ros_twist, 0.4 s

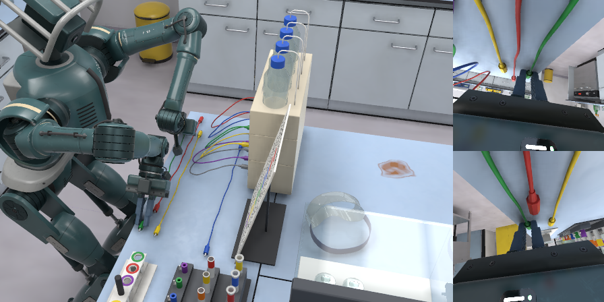R 329 -229 16, 0 -71 -70, 100 0 0, 12. L 328 194 16, -1 71 -70, -100 -1 0, 12. Base. Camera 763 -1109 1048, -17 75 -64, 98 22 0

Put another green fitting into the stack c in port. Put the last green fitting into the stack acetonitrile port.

right_twist: {linear: {x: 0.009, y: 0.013, z: 0.122}, angular: {x: 0.02, y: -0.03, z: 0.08}}
right_gripper: {position: 0.000}
left_twist: {linear: {x: 0.012, y: -0.010, z: 0.110}, angular: {x: -0.02, y: -0.03, z: -0.09}}
left_gripper: {position: 0.000}
cmd_vel: {linear: {x: 0.000, y: 0.000}, angular: {z: 0.000}}
